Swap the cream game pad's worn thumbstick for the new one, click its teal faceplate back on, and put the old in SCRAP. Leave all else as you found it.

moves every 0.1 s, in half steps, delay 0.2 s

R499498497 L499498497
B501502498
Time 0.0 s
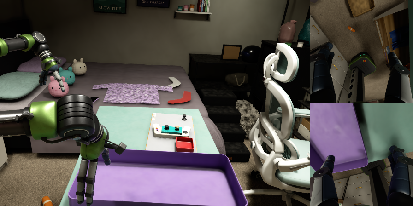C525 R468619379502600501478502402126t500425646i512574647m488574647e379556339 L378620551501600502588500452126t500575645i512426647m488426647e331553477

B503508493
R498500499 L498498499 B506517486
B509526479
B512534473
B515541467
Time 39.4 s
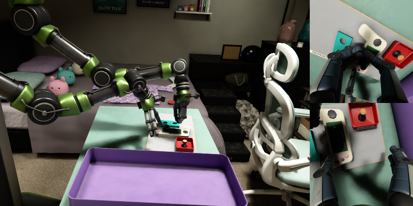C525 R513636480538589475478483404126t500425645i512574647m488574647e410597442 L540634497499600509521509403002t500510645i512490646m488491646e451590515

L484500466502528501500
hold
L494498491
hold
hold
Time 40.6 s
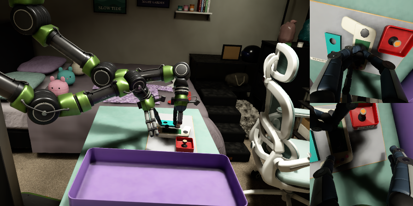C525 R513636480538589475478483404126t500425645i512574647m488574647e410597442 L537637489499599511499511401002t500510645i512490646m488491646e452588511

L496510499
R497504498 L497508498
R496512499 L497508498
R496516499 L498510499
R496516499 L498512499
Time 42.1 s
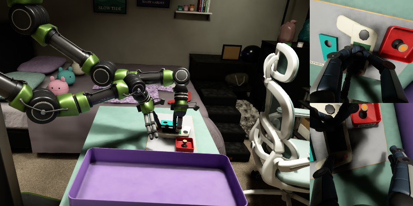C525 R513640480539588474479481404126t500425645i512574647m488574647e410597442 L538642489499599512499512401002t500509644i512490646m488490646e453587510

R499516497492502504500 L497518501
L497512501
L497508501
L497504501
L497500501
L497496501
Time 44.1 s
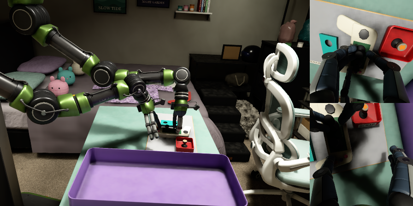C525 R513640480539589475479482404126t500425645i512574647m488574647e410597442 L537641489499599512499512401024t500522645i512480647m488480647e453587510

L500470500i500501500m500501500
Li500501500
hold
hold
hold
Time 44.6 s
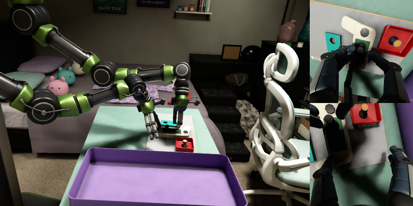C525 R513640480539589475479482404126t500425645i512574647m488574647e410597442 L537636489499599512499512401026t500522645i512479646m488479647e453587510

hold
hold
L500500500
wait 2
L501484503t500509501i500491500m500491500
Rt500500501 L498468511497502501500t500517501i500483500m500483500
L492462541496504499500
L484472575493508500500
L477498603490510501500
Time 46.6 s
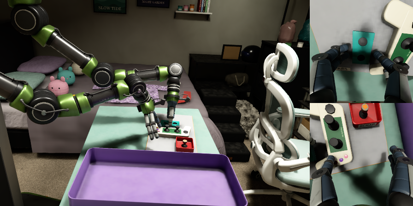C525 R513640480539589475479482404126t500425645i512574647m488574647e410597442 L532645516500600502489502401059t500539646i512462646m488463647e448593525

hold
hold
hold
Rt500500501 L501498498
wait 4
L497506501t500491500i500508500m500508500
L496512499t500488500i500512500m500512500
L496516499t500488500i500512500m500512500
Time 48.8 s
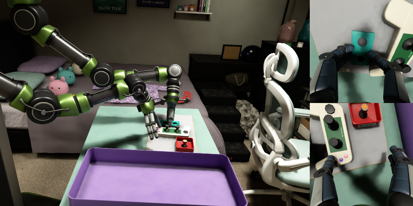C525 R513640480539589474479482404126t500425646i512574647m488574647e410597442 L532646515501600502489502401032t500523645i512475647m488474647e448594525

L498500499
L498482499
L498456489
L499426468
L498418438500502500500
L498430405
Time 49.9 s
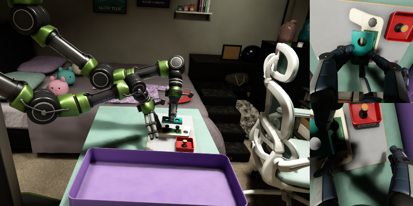C525 R513640480539589475479482404126t500425646i512574647m488574647e410597442 L532631495500600502488502401031t500523645i512474647m488474647e449592517

L499500494
hold
hold
L500508500
L500518500
L501522503
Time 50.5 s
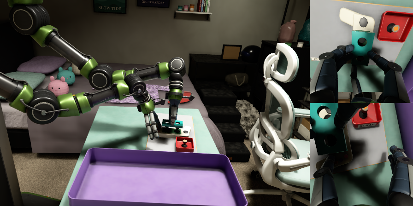C525 R513640480539589475479482404126t500425646i512574647m488574647e410597442 L532632491500600502488502401031t500523645i512474647m488474647e449592514

Rt500501500 L502520501
L500516500
L498512499
hold
hold
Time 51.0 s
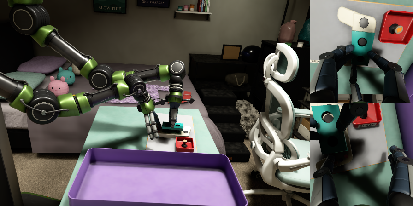C525 R513640480539589475479482404126t500425645i512574647m488574647e410597442 L532636491500600502488502401031t500523645i512474647m488474647e449593514

hold
L500500500
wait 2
L500506500
L500512500
L500516500
L500514500
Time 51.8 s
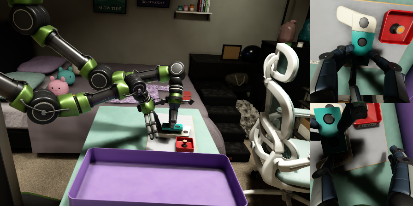C525 R513640480539589475479482404126t500425645i512574647m488574647e410597442 L532637491500600502488502401031t500523645i512474647m488474647e448593514

L500512500
R498516496t500500501 L498510499
L498512499
L498514499
L500516500
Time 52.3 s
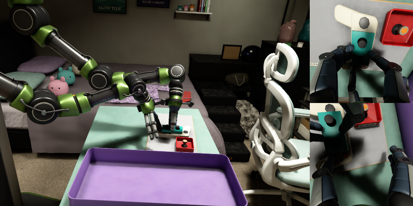C525 R513640480539589475479482404126t500425645i512574647m488574647e410597442 L532640491500600502488502401031t500523645i512474647m488474647e448593514

L500522500502500501500
Rt500501500 L500528500
L500532500
L499534502
hold
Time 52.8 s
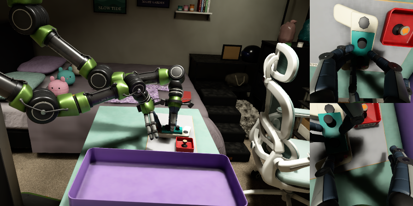C525 R513640480539588474479481404126t500424646i512574647m488574647e410597442 L532640491501600503488503401032t500523645i512474647m488474647e448593514

Rt500502500
hold
hold
L500526500
L500520500
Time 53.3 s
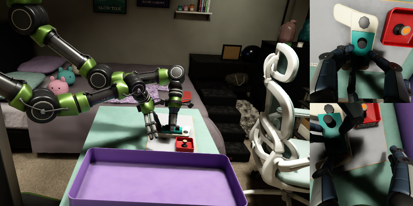C525 R513640480539588474478481404126t500424645i512574647m488574647e410597442 L532641491501600503488503401032t500523645i512474647m488474647e449593513

Rt500503502 L500514500
L500506500
L500500500
L500496500
L500494500
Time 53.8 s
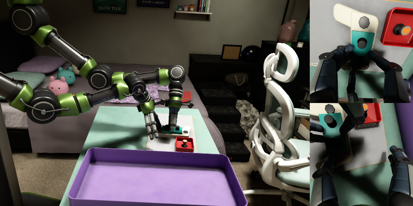C525 R513640480539588474479482404126t500425645i512574647m488574647e410597442 L532641491500600503488503401032t500523645i512474647m488474647e449593513

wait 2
L498496499t500457472i500539481m500539481
Lt500469484i500527489m500526489
R495512497494502501500 L500498500t500500498i500500498m500500498
R495506497499502502500 Lt500523501i500480500m500480500
R495502497500502500500 L504496501t500528500i500476499m500476499
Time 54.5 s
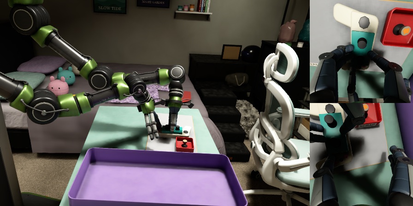C525 R513640480539589475479482404126t500425646i512574647m488574647e410597442 L532640491500600503488503401032t500523645i512474647m488474647e448593513

R495496497500502500500 L504494501t500527501i500477500m500477500
R495486497 L504482501498500499500t500512500i500489499m500489499
R495476497t500501500 L503464502498500496500t500503500i500497500m500497500
R489456491t500499500 L500438507497500486500t500499500
R481440485500500500500t500498499 L492420512495500475500i500501500m500501500
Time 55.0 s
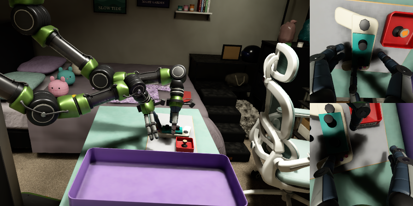C525 R513640480539589476478483404126t500426646i512574647m488574647e409598441 L533640491500600503488503401081t500550645i512452646m488452647e449592514

R468424472 L479408524492500466500
R458414462 L463408538490500460500
R447418450 L449426552489500462500
R438428442 L442450555492500466500
R436450441 L455474539494500477500
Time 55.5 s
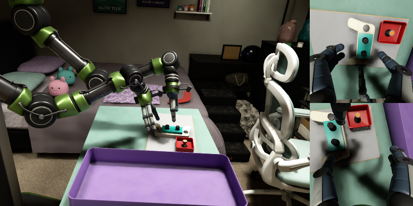C525 R509627476539589476478483404126t500425645i512574647m488574647e408600439 L532624495518598498489500401080t500549645i512452646m488452647e443600517

R440470446
R461488462
R478496478
hold
L497498501
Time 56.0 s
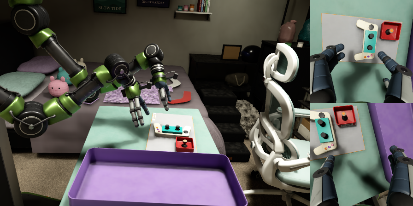C525 R497617465539589476478484404126t500425645i512574647m488574647e402607434 L525617502534594494488498401080t500549645i512452646m488452647e433608521

hold
hold
hold
hold
hold
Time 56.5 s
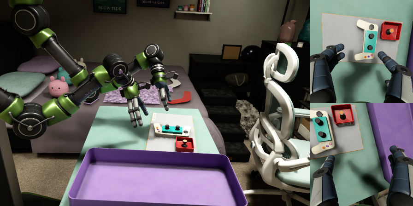C525 R496617465539589476478483404126t500425645i512574647m488574647e401607434 L525617502534594494489498401080t500549645i512452646m488452647e433608521

hold
hold
hold
hold
hold
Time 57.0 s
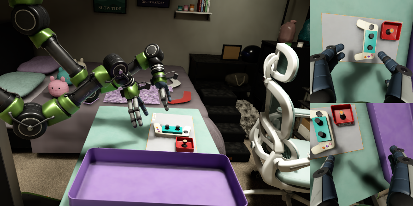C525 R496617465539589476478483404126t500425645i512574647m488574647e401607434 L525617502534594494489498401080t500549645i512452646m488452647e433608521

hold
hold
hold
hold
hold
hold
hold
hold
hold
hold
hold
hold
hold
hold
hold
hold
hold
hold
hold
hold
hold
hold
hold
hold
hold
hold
R498498499
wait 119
done
